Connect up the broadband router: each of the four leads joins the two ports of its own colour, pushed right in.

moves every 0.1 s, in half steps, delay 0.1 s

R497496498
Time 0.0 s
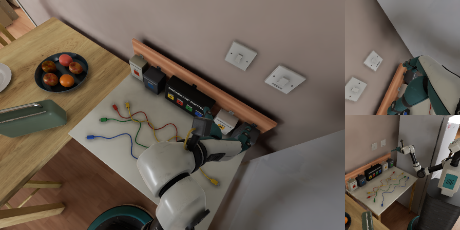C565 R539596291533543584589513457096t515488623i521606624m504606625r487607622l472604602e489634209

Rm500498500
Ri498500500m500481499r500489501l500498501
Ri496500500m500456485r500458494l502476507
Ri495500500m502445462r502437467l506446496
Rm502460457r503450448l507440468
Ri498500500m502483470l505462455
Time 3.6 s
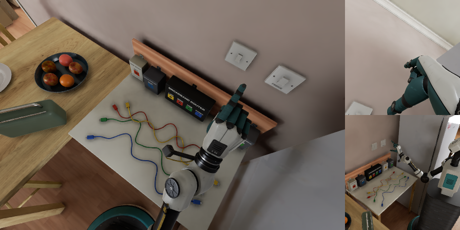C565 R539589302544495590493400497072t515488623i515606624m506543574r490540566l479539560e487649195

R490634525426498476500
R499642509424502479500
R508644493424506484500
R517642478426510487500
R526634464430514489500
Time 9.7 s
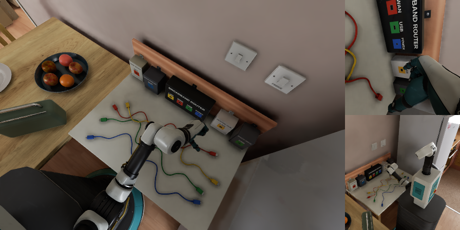C565 R543673301563574479531501595056t515498625i515595625m506543574r490540566l479539560e457659232

R576542445t500511500i500488500
R559544458501502498500t500511500i500489500
R536540474t500510500i500488500
R517534487t500510500i500488500
R503518495t500509500i500495500
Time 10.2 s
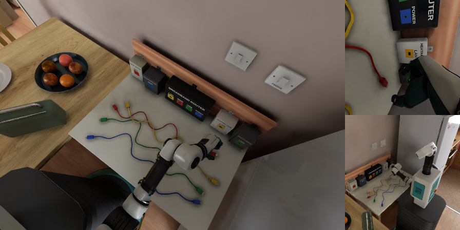C565 R558683291563574478532500595031t515514625i515576626m506543574r490540566l479539560e466660223

R499506497t500508500i500495500
Rt500506499i500490498m500500499r500500499l500501499
Rt500503500i500497500m500501500r500500499l500501500
Rt501510498i501491498m500500499l500500499
R497498501t499500500i500503501m500500501r500500501l501500500
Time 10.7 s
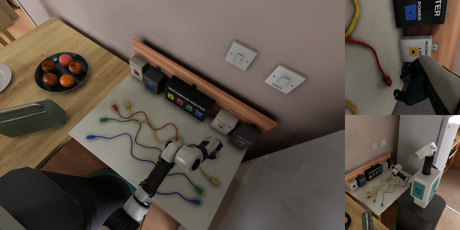C565 R558685290564574478532500595016t515524624i516567625m506544574r490540566l478539559e466660223

R497502501t499498500
R497508501i499505501
R497510501
R497510501500498500500
R498508499
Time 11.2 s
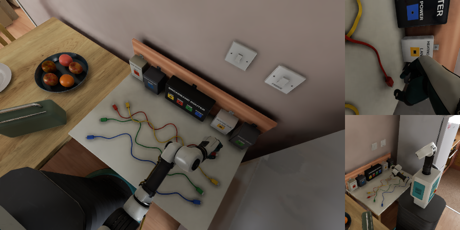C565 R558687291564574478532500595017t515524624i515569626m506543574r490540566l479539559e466660223

R498508499
R498510499
R497510501
R497510501
R497508501
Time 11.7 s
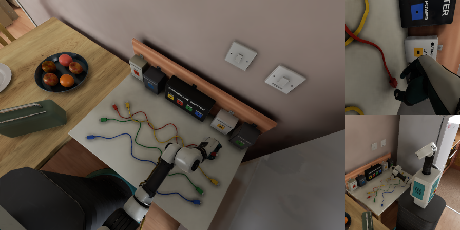C565 R558691291564574479531500595017t515524624i515569626m506543574r490540566l479539559e466660222

R498510499
R498510499
R498510499
R498508499
R497510498
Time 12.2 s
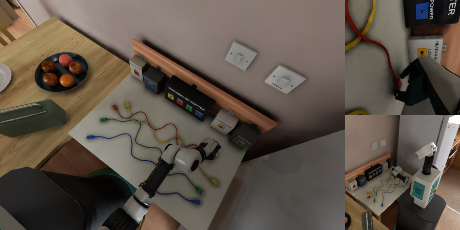C565 R558693291564574479531500595017t515524624i515569626m506543574r490540566l479539559e465660222

R498496499
Rt501500500i500501500
R498494499
hold
hold
